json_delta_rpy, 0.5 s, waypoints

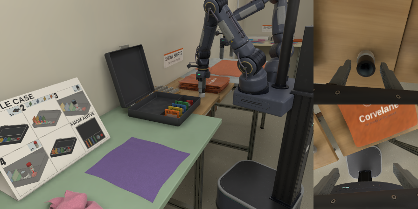R 348 -49 223, 0 0 -100, 0 -100 0, 110. L 363 197 51, 0 0 -100, 30 -95 0, 59. Base. Camera -459 1364 514, 68 -63 -37, -69 -72 -4

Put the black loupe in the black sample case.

{"right": {"position": {"x": 0.0, "y": 0.3, "z": -0.3}, "rotation": {"roll": -0.1, "pitch": 0.0, "yaw": 0.0}}, "left": {"position": {"x": 0.2, "y": 0.0, "z": 0.4}, "rotation": {"roll": 0.2, "pitch": 0.1, "yaw": 0.5}, "grip": 0.00}, "base": {"forward": 0.2, "left": 0.0, "turn_left": 0.0}}
